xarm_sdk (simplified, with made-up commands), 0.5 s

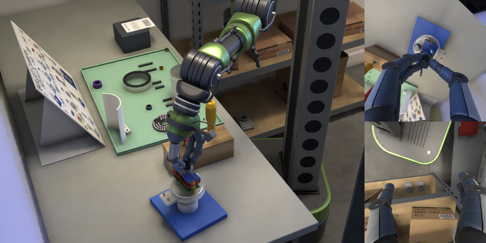R 116 -246 655, 6 15 -99, 91 40 12, 126, tips 0 -75 146, 12 74 147, -12 74 147. L 340 731 1040, -2 -3 -100, 64 77 -3, 13, tips 0 15 145, 12 -15 147, -12 -14 146. Base. Camera 298 1639 1902, 4 -77 -63, -100 -1 -4
right.set_servo_cartesian([115.8, -245.6, 655.5, 173.3, -6.7, 114.7])
right.set_gripper_position(850)
right.move_thumb(0.0, -74.9, 145.6)
right.move_index(11.5, 73.7, 146.7)
right.move_middle(-11.5, 73.7, 146.7)
left.set_servo_cartesian([339.8, 730.8, 1040.1, -178.2, 0.3, 140.3])
left.set_gripper_position(88)
left.move_thumb(0.0, 15.3, 145.4)
left.move_index(11.5, -15.3, 146.7)
left.move_middle(-11.5, -14.4, 146.1)
base.move(0.0, 0.0, 0.0)

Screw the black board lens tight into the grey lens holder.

right.set_servo_cartesian([115.7, -245.2, 655.6, 173.3, -6.7, 114.7])
right.move_index(11.5, 73.6, 146.8)
right.move_middle(-11.5, 73.6, 146.8)
left.set_servo_cartesian([340.2, 729.7, 1039.0, -178.3, 0.2, 91.1])
left.set_gripper_position(70)
left.move_thumb(0.0, 14.9, 146.5)
left.move_index(11.5, -13.5, 146.2)
left.move_middle(-11.5, -12.8, 145.5)
base.move(0.1, 0.1, 0.0)
